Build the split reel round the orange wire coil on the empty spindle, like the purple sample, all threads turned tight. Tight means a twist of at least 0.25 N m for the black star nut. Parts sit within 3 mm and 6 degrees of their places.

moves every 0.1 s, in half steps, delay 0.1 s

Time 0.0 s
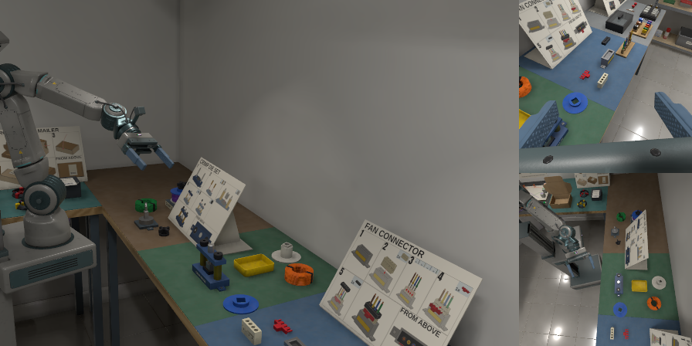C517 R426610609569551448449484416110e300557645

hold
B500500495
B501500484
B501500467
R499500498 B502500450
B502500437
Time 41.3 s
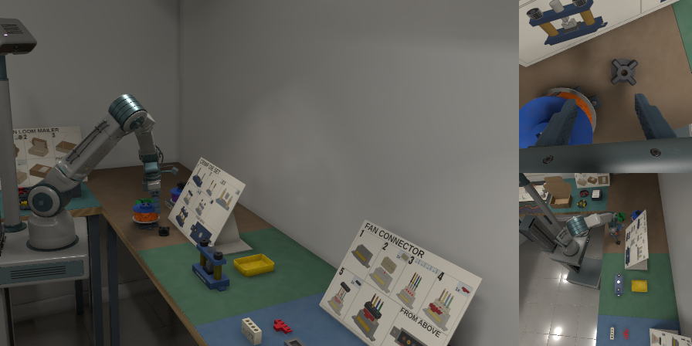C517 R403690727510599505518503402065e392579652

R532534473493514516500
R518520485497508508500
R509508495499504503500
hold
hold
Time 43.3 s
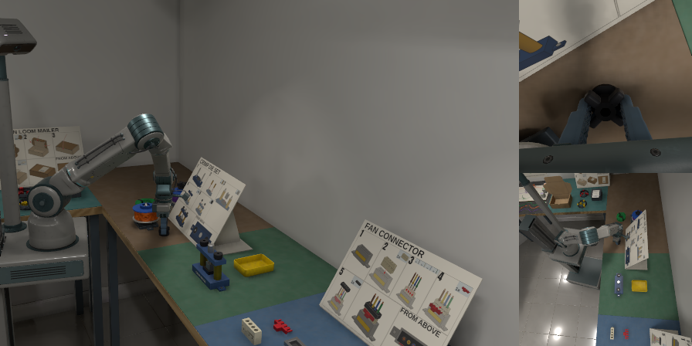C517 R409710722500600500507500400033e406594654

hold
hold
hold
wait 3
R500482500
R498458501
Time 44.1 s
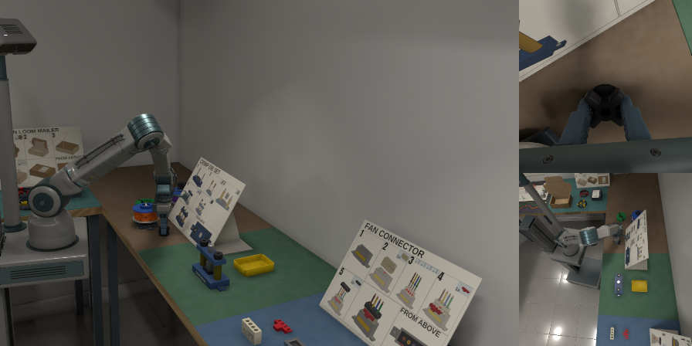C517 R409710722500600500507500400032e406594654

R491430505
R482412513
R469406525
R454412537e463460504
R440430549500500500500e467470521
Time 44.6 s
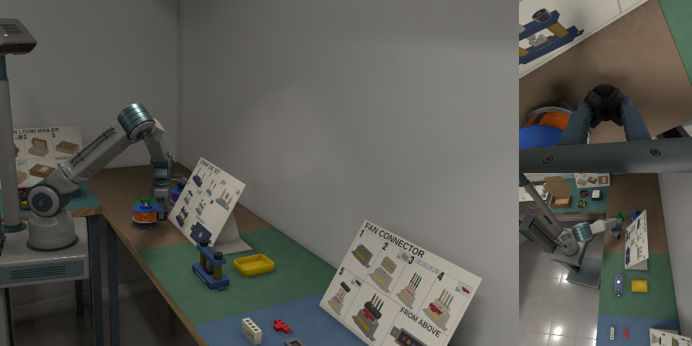C517 R406694724500600500507500400032e398584651

R428448558e472478539
R421468562e477486552
R423484562e481494557
R438496550500500500500e487502550
R455502534e492504535
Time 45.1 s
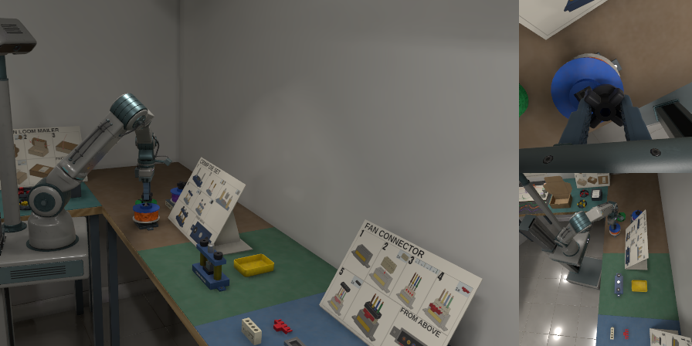C517 R387680739500600500508500400032e391579661

R479502517e498502518
R493500505e500500504
R500500500
hold
R502502499
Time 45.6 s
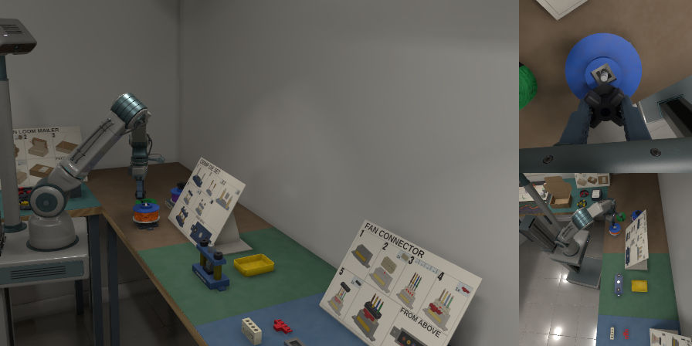C517 R381680744500600500508500400032e390580666

R515510501
R526518501
R526522501502500499500
R517522500
R508518499
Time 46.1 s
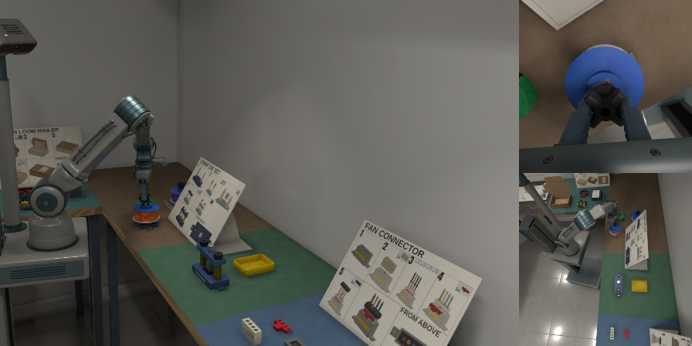C517 R385684744500600501508501400032e392582667

R503516501500502500500
R500510500500516500500
R499504498500536500500
R499504498500568500500
R499504498502598499500
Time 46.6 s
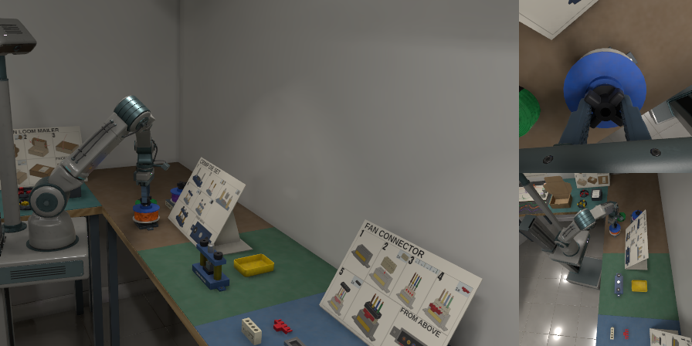C517 R386686744500600501490501400032e392582668

R499504498502614499500e462474517
R499504498502616499500
R499502498502616499500
R499500498502618499500
R499498498502618499500
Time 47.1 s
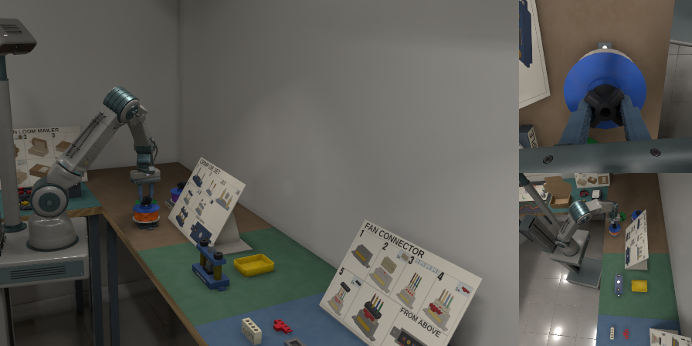C517 R386686744500600500411500454032e383576672

R499498498502616499500
R499496498502610499500
R499496498501598497500
R499496498501562497500
hold
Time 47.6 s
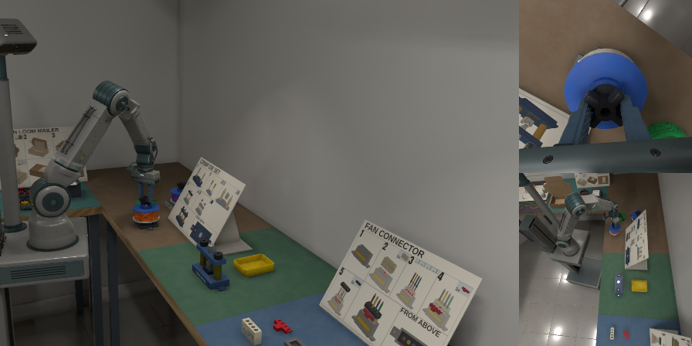C517 R386686744500600500411500545032e373571677

hold
hold
R499496498501500497530
hold
hold
hold
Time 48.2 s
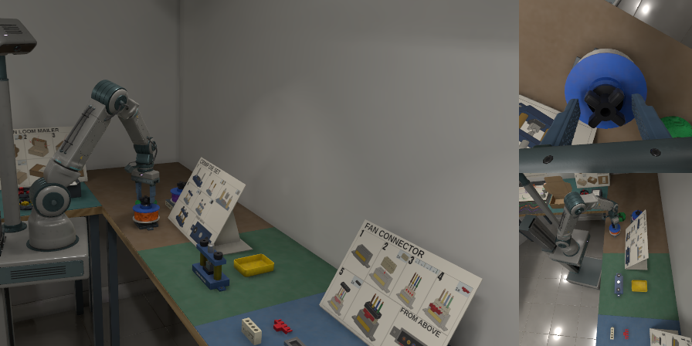C517 R386686744500600500413500549058e371570677

R497500503
R490500508
R475500497500492500500
R456502470500476500500e488486479
R440500467500464500500
